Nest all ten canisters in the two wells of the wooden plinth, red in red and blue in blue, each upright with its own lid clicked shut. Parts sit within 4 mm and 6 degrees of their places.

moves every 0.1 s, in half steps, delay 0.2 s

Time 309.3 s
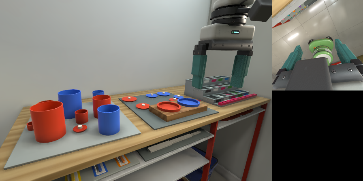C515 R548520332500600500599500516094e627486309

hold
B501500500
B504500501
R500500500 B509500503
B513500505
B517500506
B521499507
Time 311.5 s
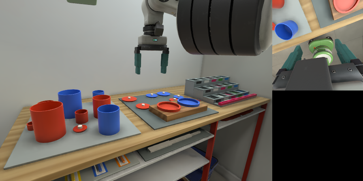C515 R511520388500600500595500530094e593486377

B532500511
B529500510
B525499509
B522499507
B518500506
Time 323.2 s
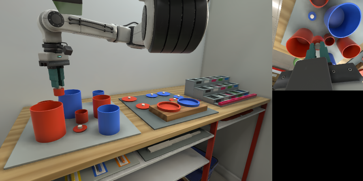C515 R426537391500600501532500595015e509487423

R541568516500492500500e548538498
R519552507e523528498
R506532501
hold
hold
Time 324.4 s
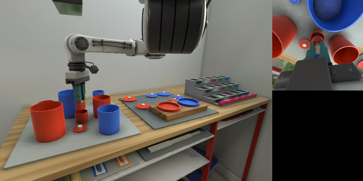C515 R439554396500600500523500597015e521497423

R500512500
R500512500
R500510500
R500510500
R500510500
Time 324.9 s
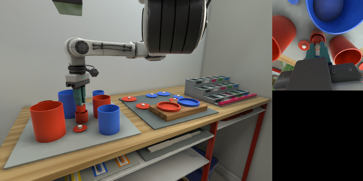C515 R439557396500600500523500597015e521499422

R500512498
R500512498
R500512500
R500510500
R500510500
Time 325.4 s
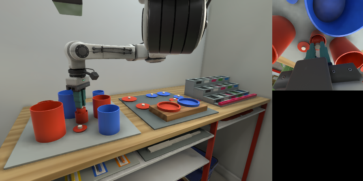C515 R439560396500600500523500597015e521501422

R500510500
R500512500
R500512500
R500510500
R500510498
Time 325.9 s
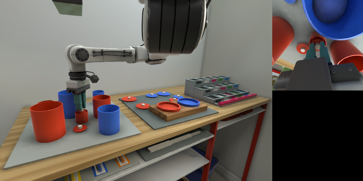C515 R439563396500600500523500597015e521503422

R500510498
R500512500
R500510500
R500508500
R500504500500500500510
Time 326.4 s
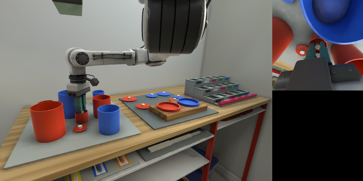C515 R439566396500600500523500597015e521504421

R500502500500500500504
hold
R500498500500500500496
hold
hold
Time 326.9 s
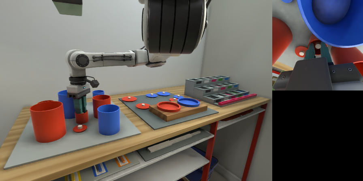C515 R439567396500600500523500597015e521505421

hold
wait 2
R500486498
R500472498500498500500
R504452493500492500500e499464506
R504442484500486500520
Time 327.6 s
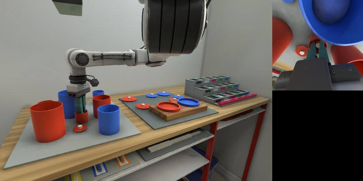C515 R439565396500600500523500597011e521504422

R506454475500476500500
R509478465500468500500
R510498461500464500500
R510508461500462500500
R510516461500462500500
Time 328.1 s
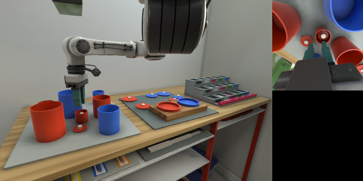C515 R441556389500600500500500600031e520498423

R512520462500464500500
R509530463500466500500
R508538467500470500500
R506538477500480500500e494514499
R503532488500490500500e498510500
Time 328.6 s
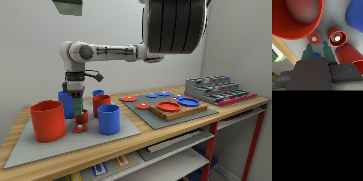C515 R443562380500600500471499596031e519500422

R500518498e499510498
hold
hold
hold
R500510500
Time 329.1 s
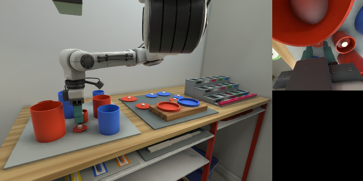C515 R444567378500600500464500593031e518504422

R500522498
R502532499
R502532500500500500468
R500526502
R500516500
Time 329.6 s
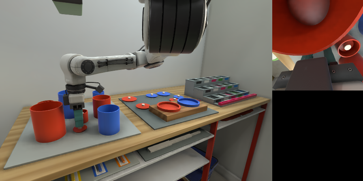C515 R444573378500600500464500593031e518508421

hold
R500500500
hold
hold
hold
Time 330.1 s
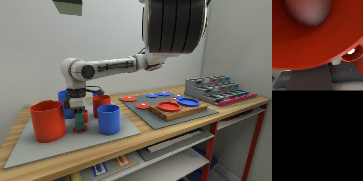C515 R444575378500600500464500593015e518509421

R500486500
R500470500
R500444500
R499424504
R494420523e500442508
R489432545e510442509
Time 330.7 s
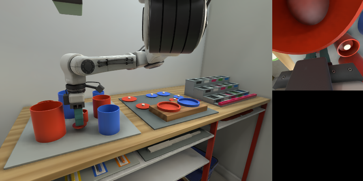C515 R444569378500600500464500593015e518505421

R483460568
R481486578
R485502562
R491508537
R496506517
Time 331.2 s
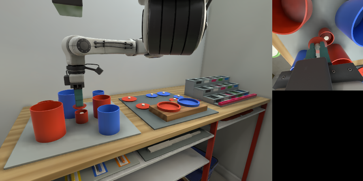C515 R440555393500600500464500593015e521495423

hold
hold
hold
R500514500
R500528500
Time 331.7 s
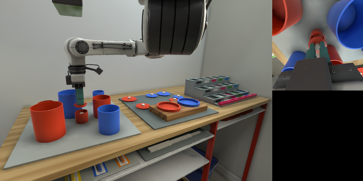C515 R439556396500600500464500593015e521495423

R500534500
R500530500
R500528498
R500524498
R500524500
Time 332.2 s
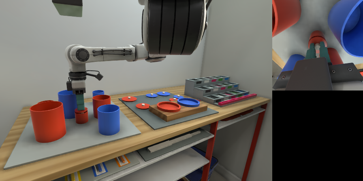C515 R439564396500600500464500593015e521500422

R500530500
hold
hold
R500526500
hold
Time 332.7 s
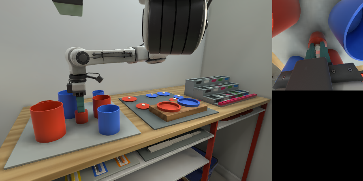C515 R439565396500600500464500593016e521501422

hold
R500512500e500498500
R502492500
R500454500
R500412498
R500390498
R500386500
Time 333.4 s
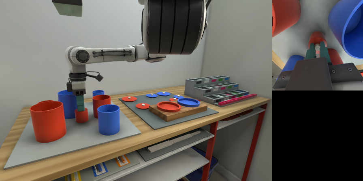C515 R439559396500600500464500593016e521495423

R498386500
R489396501e486428499
R458420510e462438497
R423446520
R402468523
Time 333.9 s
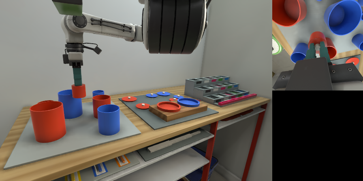C515 R437530397500600500464500593016e517478423

R392478527
R388492528
R386502527e399498477
R394518527e403508474
R407540524e420520474
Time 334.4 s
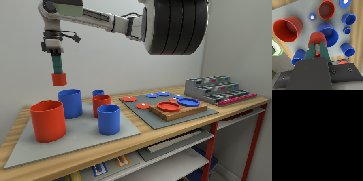C515 R410524403500600499464501593016e491476419

R440568516e450536484
R473582508
R495572505
R500550500
R500524498
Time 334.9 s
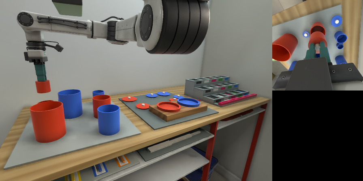C515 R394538407500600500464500593016e479484415

hold
hold
hold
R502510500
R502522499
R500544498
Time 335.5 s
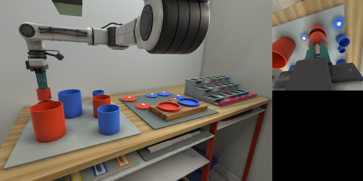C515 R394543407500600500464500593016e480487415

R500558500e496526499
R500564500
R500558498
R500546498
R500536500
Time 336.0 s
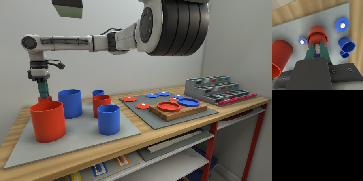C515 R394556407500600500464500593016e480494415

R500526500
R500516500
hold
R500502500500500500510
R500500500500500500504
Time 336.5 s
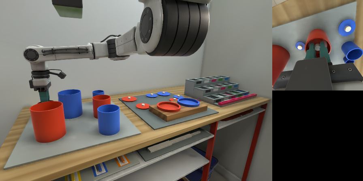C515 R394564407500600500464500593016e479498415

hold
hold
hold
hold
hold
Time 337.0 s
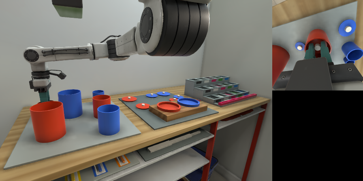C515 R394564407500600500464500593020e479498415

R500486500
R500466500
R502436500
R504414499500500500512
R512410503e513448507
R528422511
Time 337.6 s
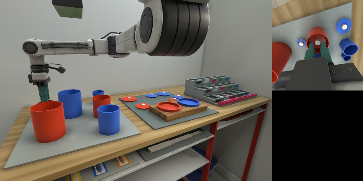C515 R394552407500600500464500593020e480492415

R560448523
R589472532e588482528
R604488538e602490527
R608498539e606500522
R610506540e612504515
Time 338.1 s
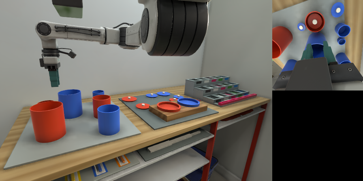C515 R411540414500600501464499593032e497485421

R610508540
R608510539
R608508539
R608512539e603508491
R608510539e601504482
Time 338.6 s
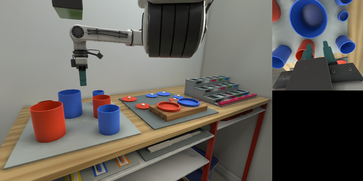C515 R440542424499600500464499593032e526488423

R608512539e598502477
R608514539e597506473
R608510539
R608510539
R608510539
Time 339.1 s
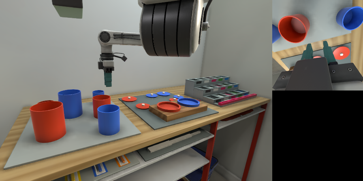C515 R468545435499600500464500593032e553489416

R608510539e577502457
R608512539e573500454
R608512539e565506454
R608510539e561506453
R608510539e549504459
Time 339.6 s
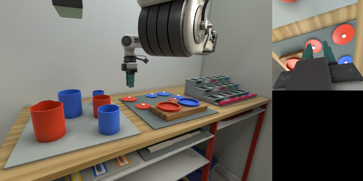C515 R497548446500600500464500593032e573491405

R608512539e545504460
R608512539e541504461
R608512539e536502464
R608512539
R608514539
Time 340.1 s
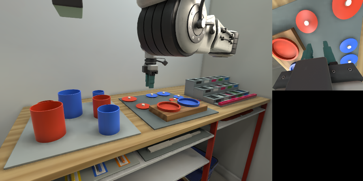C515 R526551456500600500464500593032e585492394

R606516539
R606522539e512504486
R602528538
R591538533
R572550526
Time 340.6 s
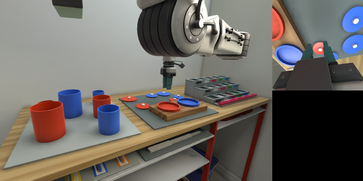C515 R554557467500600500464500593032e590494388

R541548516
R513538505
R500520500
hold
hold
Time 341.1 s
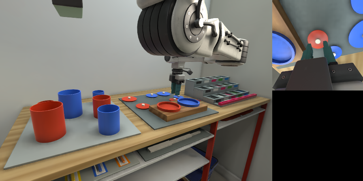C515 R564567470500600500464500593032e589501388

hold
hold
hold
R498498500
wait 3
R500512500
R498524500
R498532500e495512505
R500530500500500500468e498508500
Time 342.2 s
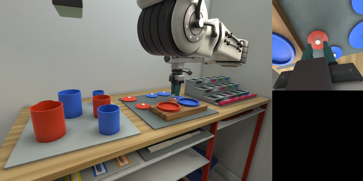C515 R564569470500600500464500593032e589502388

R502524500
R500516500
hold
hold
hold
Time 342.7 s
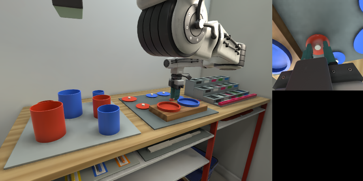C515 R563575470500600500464500593027e588504389

hold
R500484500
R500466500
R502436500e507460498
R497412497e509446498
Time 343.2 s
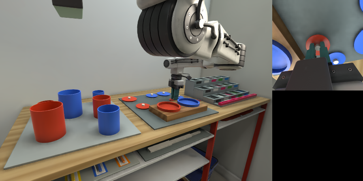C515 R563573470500600500464500593016e588503389

R474406489e506448500
R449416481e504454501
R422432472
R406452464
R396468462e488486516
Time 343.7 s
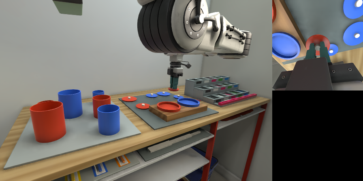C515 R556552468500600500464500593016e590490388

R394478461e482484522
R392482461e480488524
R392486461e474494531
R392490461e469496534
R390494460e460496537
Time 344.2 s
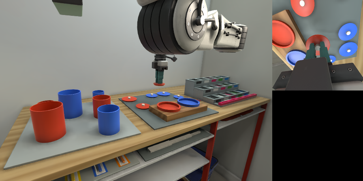C515 R529545457500600500464500593016e585487394

R391492458e454496542
R393492459e448496545
R392492461e446498544
R392492461
R392492461
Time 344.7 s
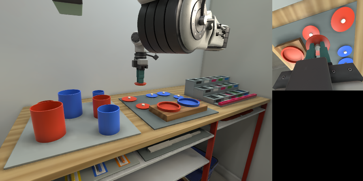C515 R500543447500600500464500593016e573486405

R392494461
R393492459e420488542
R393492459e412484540
R393492459e411490536
R392490461e404490532
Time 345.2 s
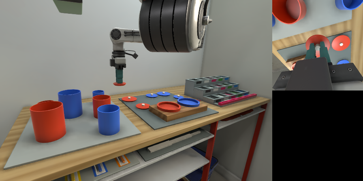C515 R474541437500600500464500593016e557485414

R392492461
R392492461
R392492461
R393494459e395492509
R393494459e394492503
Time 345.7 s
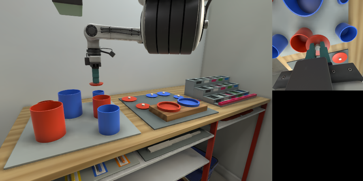C515 R443539426500600500464500593016e526483423

R392494461e392494496
R392496461e389500489
R393500459e393496482
R393506459
R398512462
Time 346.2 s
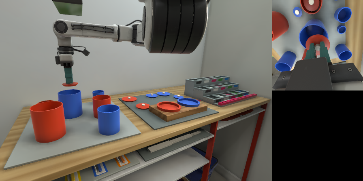C515 R414538415500600500464500593016e497482421

R422530472
R453548482
R479550493
R493538496e494514499
R500520500
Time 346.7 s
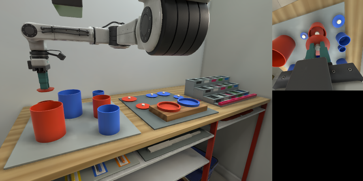C515 R394546407500600500464500593016e480488415

R502506500
hold
hold
hold
hold
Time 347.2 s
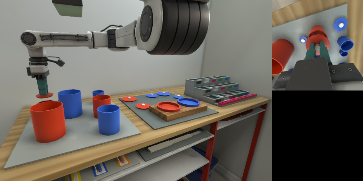C515 R394549407500600500464500593016e480488415

hold
R502500500
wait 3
R500514500
R498530500
R498536500
